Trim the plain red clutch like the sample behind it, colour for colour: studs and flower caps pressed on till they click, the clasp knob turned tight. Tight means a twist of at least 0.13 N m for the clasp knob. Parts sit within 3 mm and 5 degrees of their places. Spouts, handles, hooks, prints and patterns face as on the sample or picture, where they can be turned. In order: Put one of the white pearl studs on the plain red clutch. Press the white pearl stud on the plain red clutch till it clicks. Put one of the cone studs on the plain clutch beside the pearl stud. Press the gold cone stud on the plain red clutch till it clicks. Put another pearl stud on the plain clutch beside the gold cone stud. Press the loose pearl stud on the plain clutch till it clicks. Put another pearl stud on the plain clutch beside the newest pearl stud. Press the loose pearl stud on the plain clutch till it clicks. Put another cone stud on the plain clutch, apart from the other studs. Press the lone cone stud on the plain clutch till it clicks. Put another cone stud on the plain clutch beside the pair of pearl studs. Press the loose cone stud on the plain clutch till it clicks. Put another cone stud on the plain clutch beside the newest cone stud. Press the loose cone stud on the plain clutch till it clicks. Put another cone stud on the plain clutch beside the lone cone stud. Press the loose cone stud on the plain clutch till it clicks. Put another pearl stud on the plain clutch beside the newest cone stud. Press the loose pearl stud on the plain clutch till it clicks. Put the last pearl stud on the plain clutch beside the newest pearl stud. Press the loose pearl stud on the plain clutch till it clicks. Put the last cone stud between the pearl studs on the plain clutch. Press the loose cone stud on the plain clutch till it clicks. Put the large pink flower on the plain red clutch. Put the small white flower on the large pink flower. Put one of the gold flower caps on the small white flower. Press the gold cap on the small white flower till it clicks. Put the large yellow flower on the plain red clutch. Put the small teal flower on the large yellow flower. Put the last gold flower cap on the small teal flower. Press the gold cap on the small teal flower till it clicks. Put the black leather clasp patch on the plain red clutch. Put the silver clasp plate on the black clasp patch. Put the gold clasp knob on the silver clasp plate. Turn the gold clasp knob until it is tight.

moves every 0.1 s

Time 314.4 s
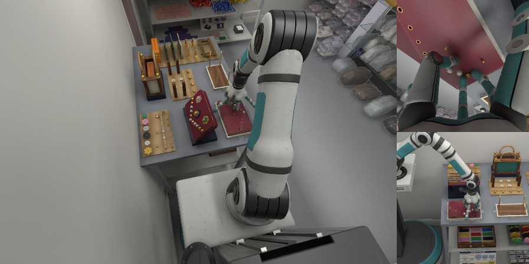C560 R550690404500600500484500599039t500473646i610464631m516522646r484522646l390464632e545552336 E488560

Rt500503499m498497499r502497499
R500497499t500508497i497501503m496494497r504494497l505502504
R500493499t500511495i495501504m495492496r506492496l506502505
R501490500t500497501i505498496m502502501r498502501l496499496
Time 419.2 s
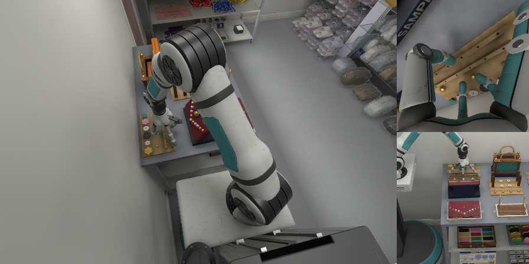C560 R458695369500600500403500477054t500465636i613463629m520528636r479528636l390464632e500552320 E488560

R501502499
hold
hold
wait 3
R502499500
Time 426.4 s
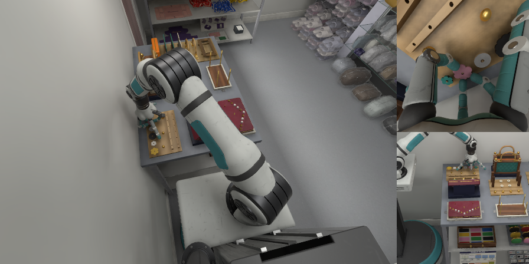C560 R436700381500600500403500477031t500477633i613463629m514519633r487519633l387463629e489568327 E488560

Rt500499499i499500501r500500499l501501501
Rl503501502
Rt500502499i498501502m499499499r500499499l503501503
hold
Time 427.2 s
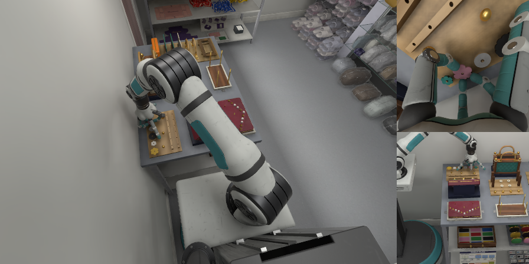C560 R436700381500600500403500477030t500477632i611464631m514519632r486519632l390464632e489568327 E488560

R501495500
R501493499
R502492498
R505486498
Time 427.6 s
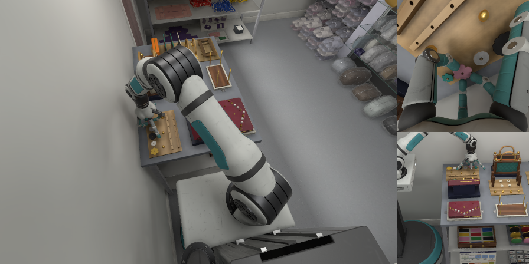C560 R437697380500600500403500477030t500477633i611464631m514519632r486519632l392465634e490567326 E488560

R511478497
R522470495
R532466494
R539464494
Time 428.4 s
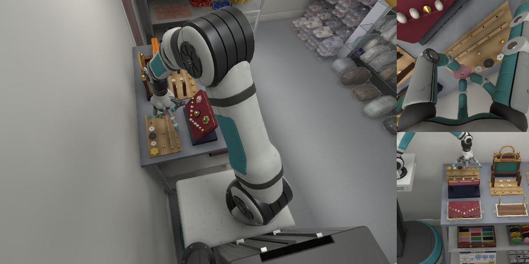C560 R465670377500600500403500477030t500477633i611464631m514519632r486519632l392465634e510543315 E488560

R546471498500497500500
R548473497500491499500
R549474497500485499500
R550476498500482499500
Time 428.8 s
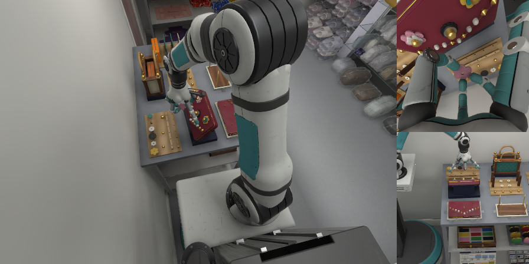C560 R485659377500600500408500462030t500477633i611464631m514519632r486519632l392465634e522534307 E488560

R550478498500481500500
R551482498499482500500
R553485497499482499500
R554489497500482499500
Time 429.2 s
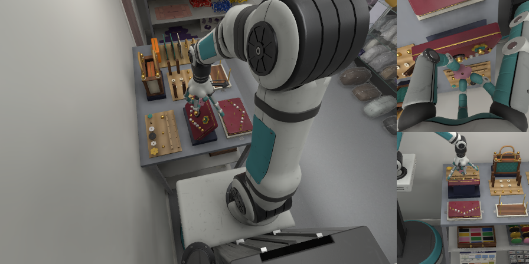C560 R506652376499600500421499438030t500477633i611464631m514519632r486519632l392465634e532529299 E488560

R554493497500481499500
R554499496500481499500
R554505496500482499500
R551515495500482500500
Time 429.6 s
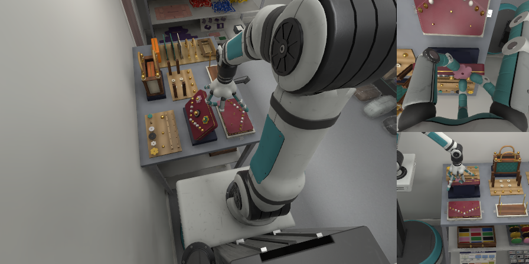C560 R529653375500600500441499419030t500477633i611464631m514519632r486519632l392465634e538528295 E488560

R547524495501482500500
R539535495501482499500
R530541496500482499500
R519541497500485499500
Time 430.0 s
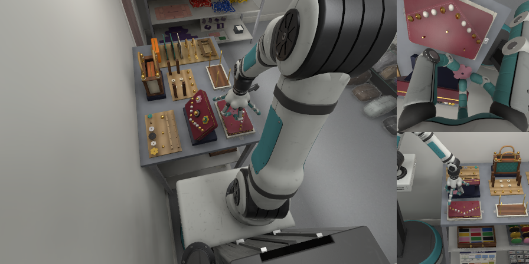C560 R544669373499600499464499407030t500477633i611464631m514519632r487519632l392465634e542530303 E488560

R510536498501488499500
R504525498
R501515498500498500500
R501507499
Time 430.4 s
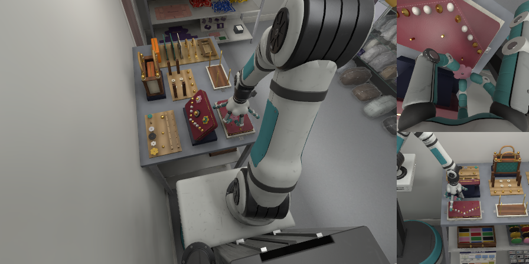C560 R546678373500600500472500404030t500477633i611464631m514519632r487519632l392465634e543534312 E488560

hold
R500500499
R500500499
hold
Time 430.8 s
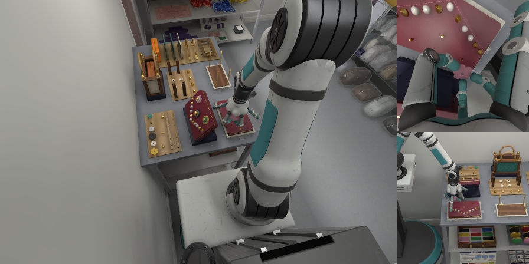C560 R546679373500600500471500404030t500477633i611464631m514519632r487519632l392465634e543534312 E488560

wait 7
R500499498
hold
hold
hold
hold
hold
hold
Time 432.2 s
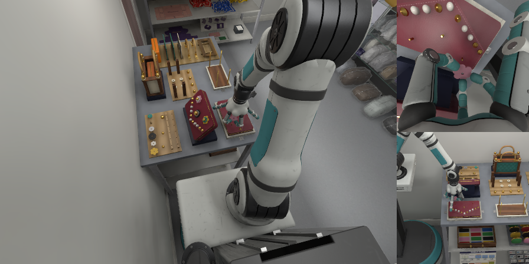C560 R545679373500600500471500404030t500477633i611464631m514519632r487519632l392465634e543534312 E488560

R501506499
R501513500
R500518500
R500518500
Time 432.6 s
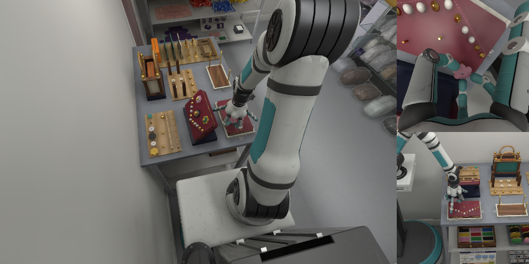C560 R545685373500600500471500404030t500477633i611464631m514519632r487519632l392465634e543537316 E488560

R500516499
R501514499
R501510499
R501506500
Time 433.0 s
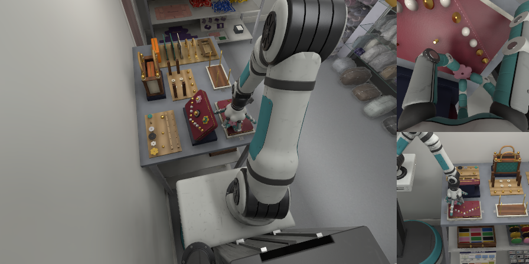C560 R545691373500600500471500404030t500477633i611464631m514519632r487519632l392465634e543540321 E488560

R500502499
hold
hold
hold
R501500500
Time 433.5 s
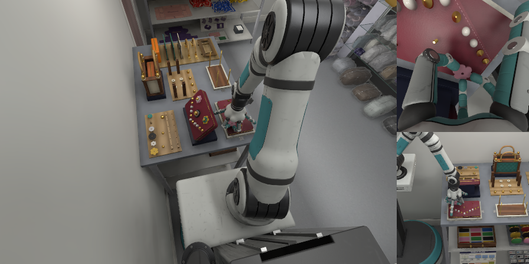C560 R545691373500600500471500404030t500477633i611464631m514519632r487519632l392465634e543540322 E488560

R501501500
R501502499
R501502499
hold
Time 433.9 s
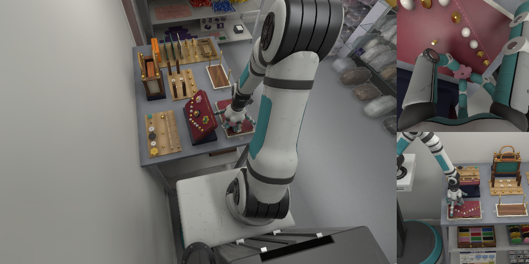C560 R545692373500600500471500404030t500477633i611464631m514519632r487519632l392465634e544541323 E488560

R500501499
R500501499
hold
hold
R501500499
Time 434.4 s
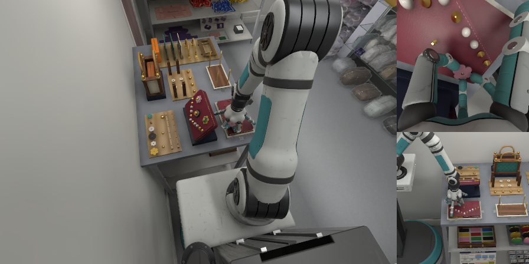C560 R545693373500600500471500404030t500477633i611464631m514519632r487519632l392465634e544541323 E488560

R501501499
R500502499
hold
R501501499
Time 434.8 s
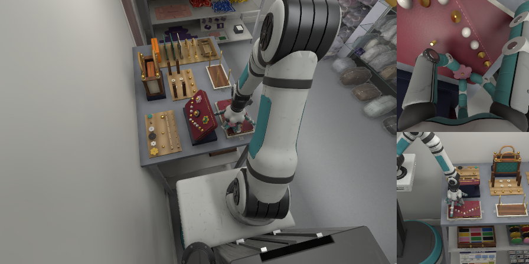C560 R545693373500600500471500404030t500477633i611464631m514519632r487518632l392465634e543541324 E488560

R501500499l498499498
Rl499500499
Rt500499500m500501500r500501500l499500500
Rm501501500r499501500
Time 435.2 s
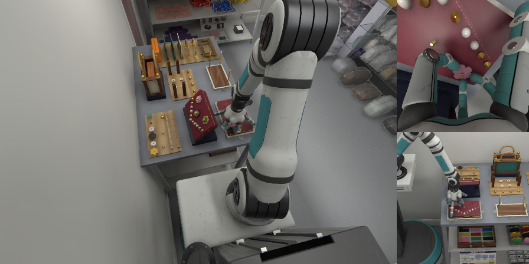C560 R545693373500600500471500404031t500477633i611464631m514519632r487519632l393465635e544542324 E488560

Rt500498500
Rm501501500r499501500l500499500
Rt500497500m502503500r498503500l502500502
Rl499500499
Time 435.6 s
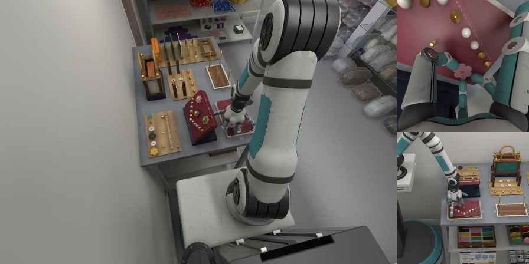C560 R545693373500600500471500404035t500474633i611464631m515520632r485520632l392465634e544542324 E488560

Ri501500499l497499497
Rl495499496
Ri502499498l494498494
Rl496499496
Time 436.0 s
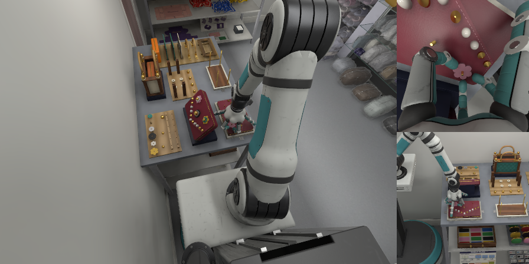C560 R545693373500600500471500404039t500472633i612464630m516522632r484522632l390464632e544542324 E488560

Rl497499497
hold
hold
R501497499
R500494499
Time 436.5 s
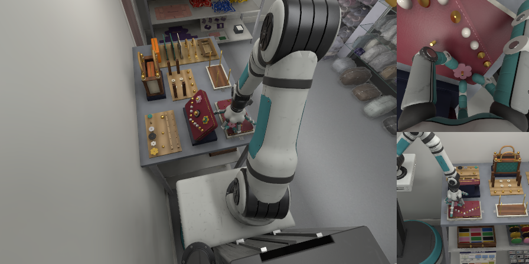C560 R545693373500600500471500404039t500472633i613463629m516522632r484522633l387463629e544541323 E488560

R500490499
R500486500500501500500t500502500m499499500r501499500
R500477500500504500500t500505500m497496500r503496500
R499469499500508500500t500505500
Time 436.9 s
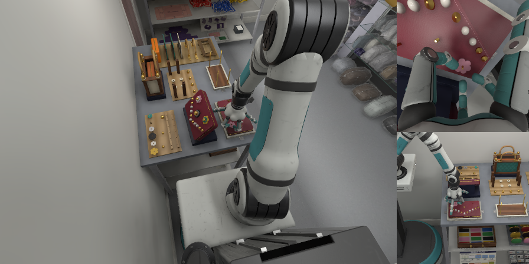C560 R545687373500600500469500405036t500474633i613463629m515521632r485521633l387463629e543538319 E488560

R495459498500511500500t500501500m499498500r501499500
R491452497500514500500t500505496i498501501m497496497r503496497l503501502
R484450496500515500500t500501500i499500500m499499500r501499500l501500500
R478453494500515500500t500503499i499500501m498497499r502497499l501500501
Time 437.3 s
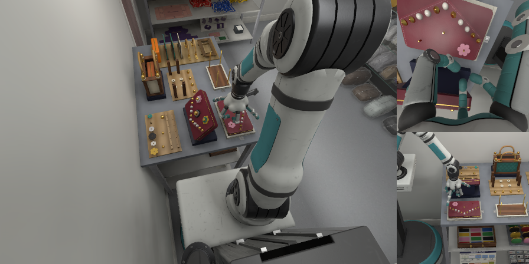C560 R541668372500600500451501413027t500479631i611464630m513517631r488517631l389464630e541530303 E488560

R469460492500515500500t500507496i497501503m496494496r504494496l502501502
R462467491499515501500t500499501i501500499m500500501r499500501l499500499
R456478489499515501500
R452489488500515501500
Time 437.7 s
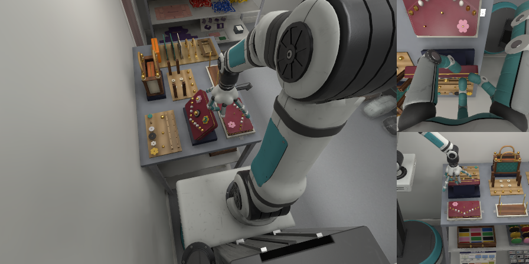C560 R525654369500600500433501426024t500480631i611464630m511516631r488516631l389464630e538527291 E488560

R450499486500515500500r499502501
R450505487500515501500l500500501
R451511487499516501500l500500501
R452515487499516501500l500500501
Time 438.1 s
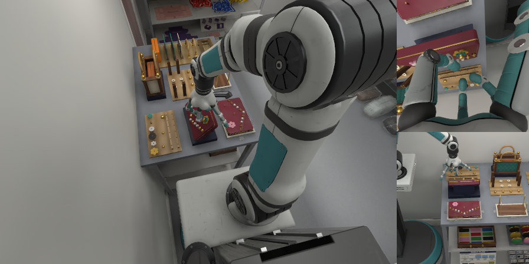C560 R504655363501600500418501443027t500478633i613463629m512517632r487518633l387463629e534527291 E488560

R452518487500515501500
R453519487500515501500
R454521488500515501500l499499499
R454522489500515501500l498499498
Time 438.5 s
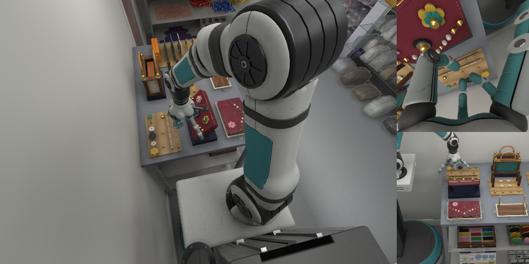C560 R483664358501600500407501463028t500478633i613463629m512517632r487518633l389464631e524530297 E488560

R455523488500512501500
R456524488500509501500l499500499
R456526489
R457527489
